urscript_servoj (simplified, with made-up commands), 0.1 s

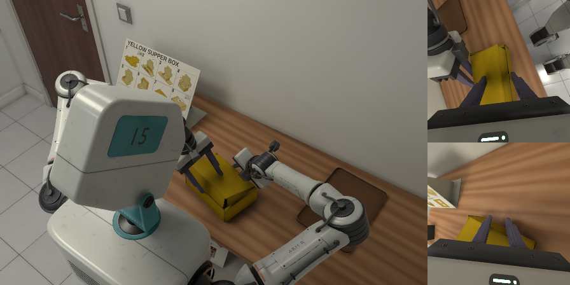R joints 109 28 -118 103 -93 33 88, 539 6 47, 37 49 -79, -6 -83 -55, 40. L joints 118 38 -107 122 -80 58 -26, 410 44 104, 21 -33 -92, -92 26 -30, 71. Torso joints 222. Base. Camera -214 -386 1064, 58 38 -72, 56 -83 0
right: servoj([1.9013, 0.4970, -2.0614, 1.7898, -1.6218, 0.5692, 1.5365])
right: rq_move(175)
left: servoj([2.0591, 0.6612, -1.8659, 2.1222, -1.3984, 1.0201, -0.4569])
left: rq_move(114)
set_torso([0.222])
set_base([0.000, 0.000, 0.0000])

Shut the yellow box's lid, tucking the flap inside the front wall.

right: servoj([1.9010, 0.4963, -2.0617, 1.7891, -1.6213, 0.5694, 1.5342])
left: servoj([2.0341, 0.6336, -1.8542, 2.0587, -1.2960, 1.0784, -0.5145])
set_base([0.000, 0.000, 0.0002])
